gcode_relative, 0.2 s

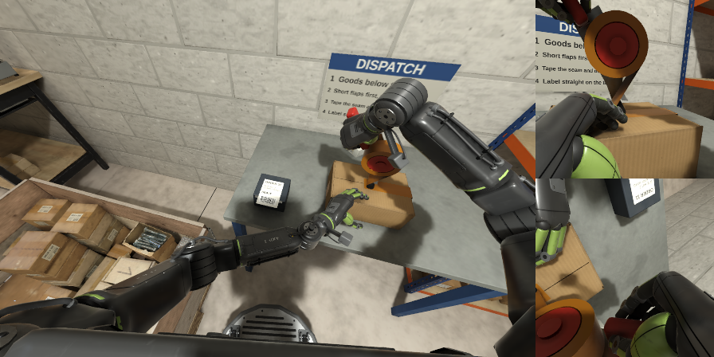R 561 -252 1065, 53 -59 -61, 23 79 -57, 16, tips 16 31 124, 20 62 125, 4 61 126, -12 60 121, -28 60 109. L 443 -283 881, 15 -83 -54, -84 18 -52, 78, tips 15 0 124, 21 -93 125, 4 -93 125, -11 -100 121, -25 -99 105. Base. Head 3 50. Camera 99 3 1434, 64 3 -76, 5 -100 0

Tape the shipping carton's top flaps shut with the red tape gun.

T1 G91 G1 X7.8 Y37.3 Z-1.7 A-0.6 B0.1 C0.0 S1.0
T2 G91 G1 X0.0 Y0.0 Z0.0 A0.0 B0.0 C0.0 S78.0
T2 M100 (ring) -0.4 2.2 -0.1
T2 M100 (little) -1.3 0.6 0.3
